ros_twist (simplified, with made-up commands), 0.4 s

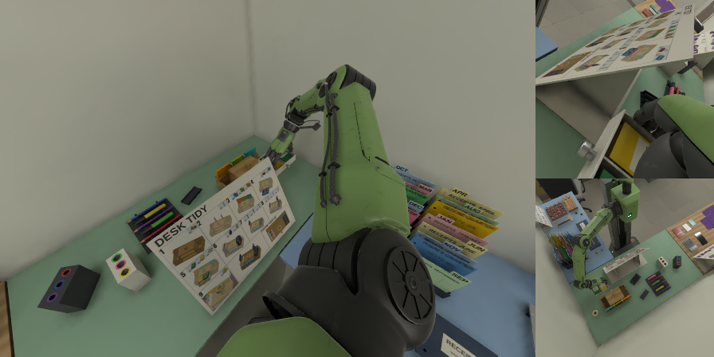R 446 -531 170, 16 -9 -98, 0 100 -9, 96, tips 17 -26 116, 22 116 118, 5 115 121, -12 114 118. Base. Head -49 46. Camera 104 -61 659, 46 -52 -72, -75 -66 0

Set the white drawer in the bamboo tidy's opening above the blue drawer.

twist: {linear: {x: 0.000, y: 0.003, z: -0.100}, angular: {x: 0.00, y: 0.00, z: 0.00}}
gripper: {position: 0.096}
thumb: {thumb_x: 0.000, thumb_y: 0.000, thumb_z: 0.000}
index: {index_x: 0.000, index_y: 0.000, index_z: 0.000}
middle: {middle_x: 0.000, middle_y: 0.000, middle_z: 0.000}
ring: {ring_x: 0.000, ring_y: 0.000, ring_z: 0.000}
cmd_vel: {linear: {x: 0.000, y: 0.000}, angular: {z: 0.000}}
head: {pan: 0.00, tilt: 0.00}
